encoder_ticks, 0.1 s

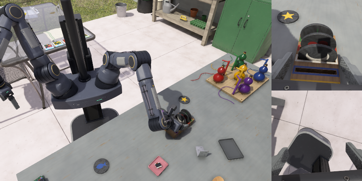R joints 16 -22 -28 129 -29 60 19, 171 -415 934, 0 0 -100, -77 -64 0, 110. L joints 3 58 -11 67 -65 83 -48, 534 448 850, -28 77 -57, 94 34 0, 92. Torso joints 455. Base. Camera 1042 9 1663, -69 24 -68, 33 94 0
2226,1792,1734,3510,1720,2734,2270,110,2079,2713,1925,2815,1311,2990,1496,92,455,0,0,2048

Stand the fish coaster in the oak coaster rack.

2226,1792,1734,3510,1720,2734,2270,110,2079,2713,1925,2815,1311,2990,1497,92,455,0,0,2048
